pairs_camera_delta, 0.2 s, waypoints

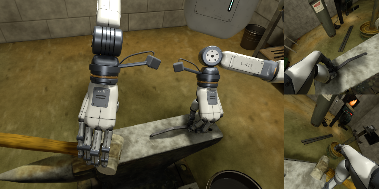R -81 100 498, -6 69 72, -9 71 -70, 96, tips 15 -28 114, 21 120 115, 4 121 116, -13 120 113, -28 117 92. L 158 101 646, -25 69 68, -26 -72 64, 5, tips 15 -32 124, 24 -51 126, 6 -51 124, -10 -43 56, -22 -42 51. Camera 539, 6 -70 -71

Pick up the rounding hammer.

R: position x=+0 y=+20 z=+15 rotation rx=-0.1 ry=+0.0 rz=+0.1 thumb thumb_x=+0 thumb_y=+9 thumb_z=+4 index index_x=+0 index_y=-6 index_z=+3 middle middle_x=+0 middle_y=-4 middle_z=+1 ring ring_x=+0 ring_y=+0 ring_z=+0 little little_x=+0 little_y=+0 little_z=+0 | L: position x=+0 y=+0 z=+0 rotation rx=+0.0 ry=+0.1 rz=+0.0 grip=-5 thumb thumb_x=+1 thumb_y=-15 thumb_z=-5 index index_x=-2 index_y=+8 index_z=-3 middle middle_x=-1 middle_y=+6 middle_z=-3 ring ring_x=+0 ring_y=+0 ring_z=+0 little little_x=+0 little_y=+0 little_z=+0
